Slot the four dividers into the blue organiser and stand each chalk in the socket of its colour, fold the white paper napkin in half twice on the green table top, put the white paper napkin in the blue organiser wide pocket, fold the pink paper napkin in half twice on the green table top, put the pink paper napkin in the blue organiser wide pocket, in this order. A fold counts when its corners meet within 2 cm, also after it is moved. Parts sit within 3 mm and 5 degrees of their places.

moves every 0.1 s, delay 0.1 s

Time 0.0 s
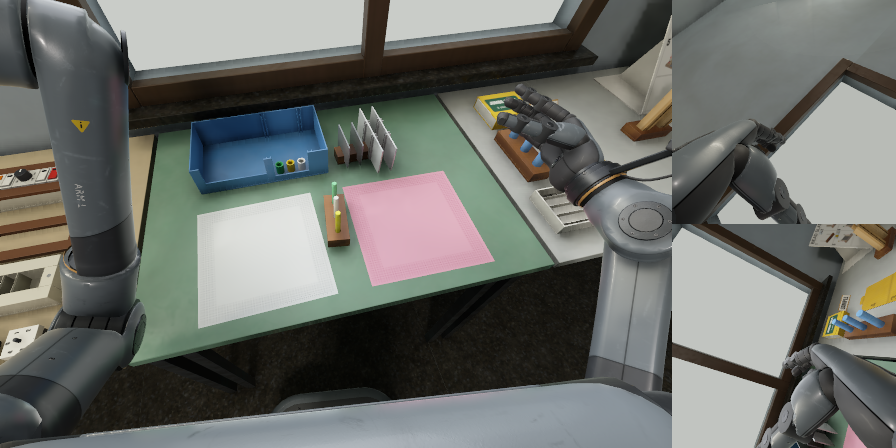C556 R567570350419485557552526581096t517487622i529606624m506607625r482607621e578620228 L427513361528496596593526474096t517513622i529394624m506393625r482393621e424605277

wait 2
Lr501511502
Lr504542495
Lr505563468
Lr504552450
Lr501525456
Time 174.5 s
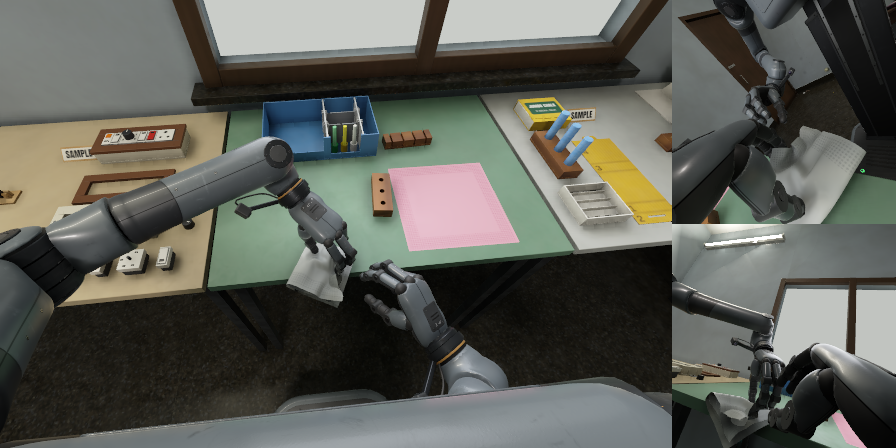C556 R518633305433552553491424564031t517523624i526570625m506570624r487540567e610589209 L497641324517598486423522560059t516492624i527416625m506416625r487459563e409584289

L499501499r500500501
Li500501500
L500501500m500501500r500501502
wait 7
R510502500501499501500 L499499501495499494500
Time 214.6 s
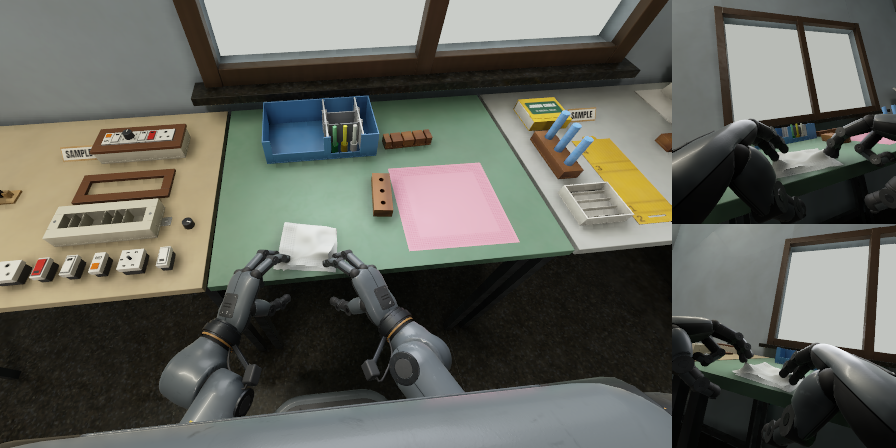C556 R501649314434563541490438578064t517506624i527587625m506587625r487540567e577609202 L476642313556562556509562422064t516493624i527413624m506413625r487460567e429606186

R500505499 L500509500
R500503500 L500507500
Rm500498500 L500506500
R500502500 L502504501
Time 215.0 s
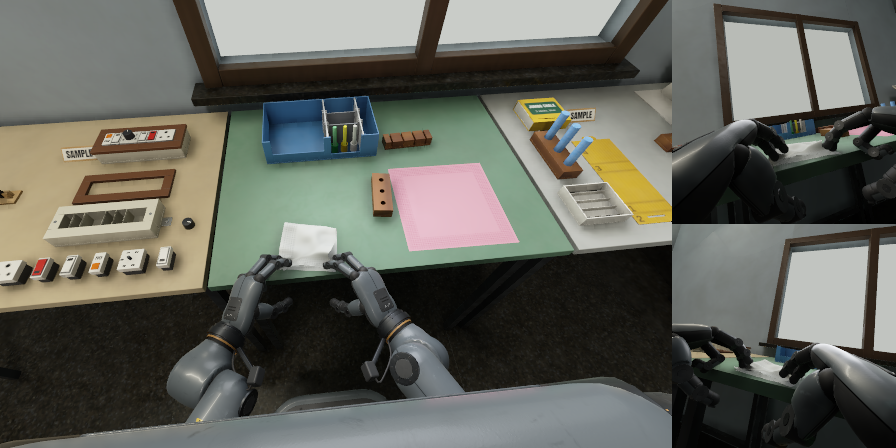C556 R501651314434563541490438578065t517506624i527587625m506589625r487540567e579609204 L476647314556562556509562422064t516493624i527413624m506413625r487460567e429607188

Rm500497500 L503502501
L505502501
Rm500496500 L506502502
Rm500495500 L506502502
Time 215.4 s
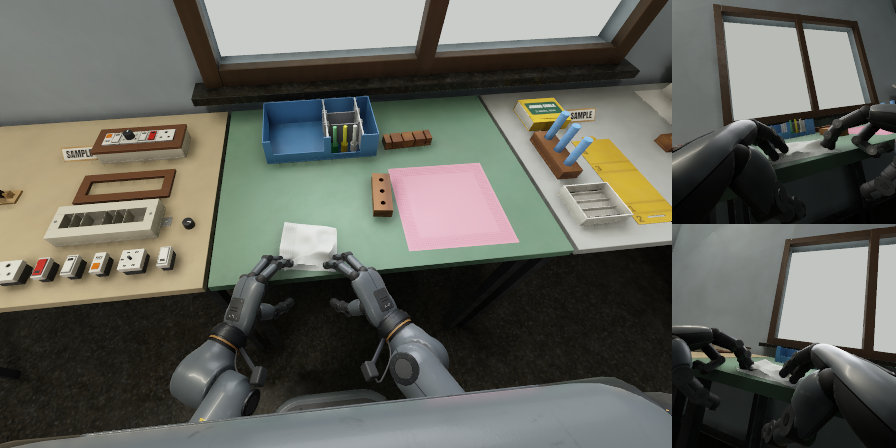C556 R501651314434563541490438578065t517506624i527587625m506589625r487540567e579609204 L477647314555562556509562422064t516493624i527413624m506413625r487460566e430608188

L505502502
L505502502r500500501
Rm500494500 L504502501
L503500501
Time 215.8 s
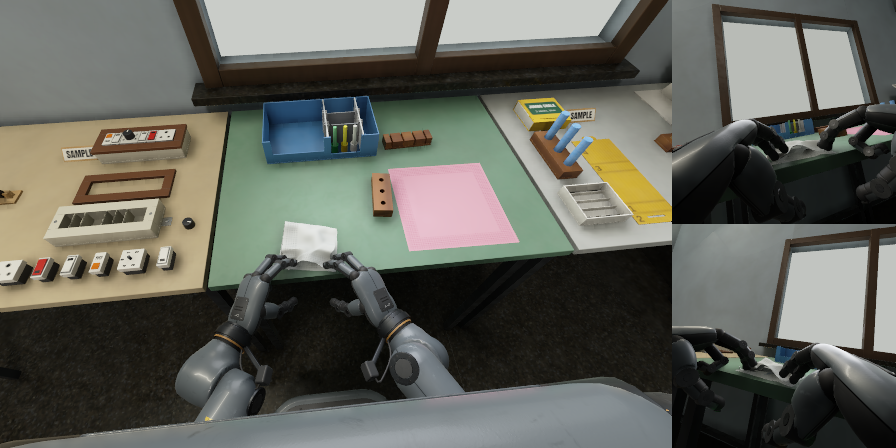C556 R501651314434563542490438578065t517506624i527587625m506589625r487540567e579609204 L479647314555562556509562422064t516493624i527413624m506413625r487460566e432608188

L502496501r500500502
Rm500494500 L501488500
L499480497r500499500
Rm500494500 L493479493r500500499
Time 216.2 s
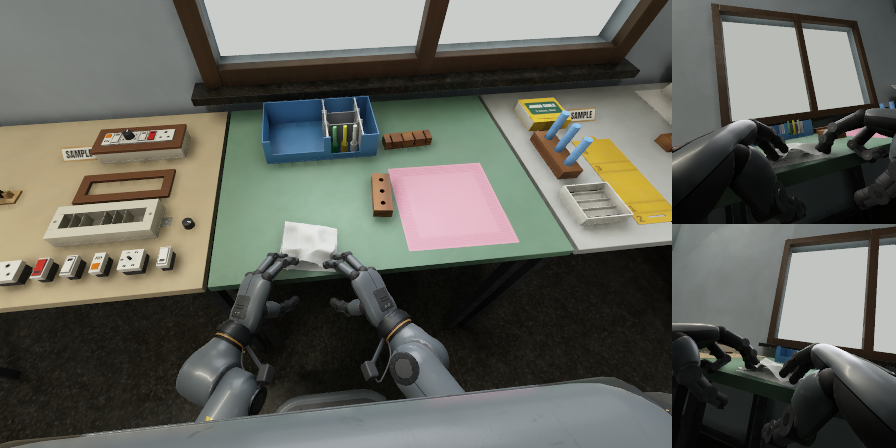C556 R501650314434562542490438578065t517506624i527587625m506588625r487540567e579609204 L479645314555562556509562422064t516493624i527413624m506413625r487460568e433608187

Rm500493499 L487482490
L482486489
L480490488
L480492487
